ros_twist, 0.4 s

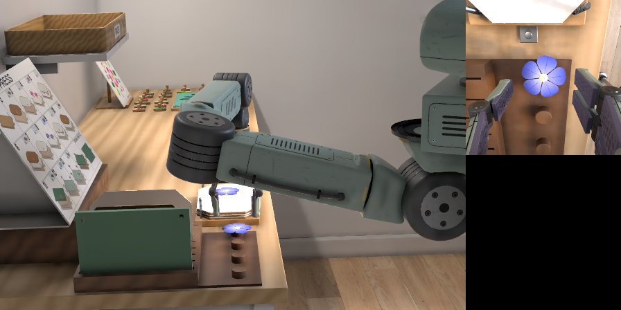R 671 -212 61, 1 -1 -100, -89 -46 0, 68. Base. Camera -13 1129 587, 44 -86 -27, -89 -45 -3

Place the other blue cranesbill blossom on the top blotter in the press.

twist: {linear: {x: 0.001, y: 0.001, z: -0.022}, angular: {x: 0.00, y: 0.00, z: 0.00}}
gripper: {position: 0.068}
cmd_vel: {linear: {x: 0.000, y: 0.000}, angular: {z: 0.000}}
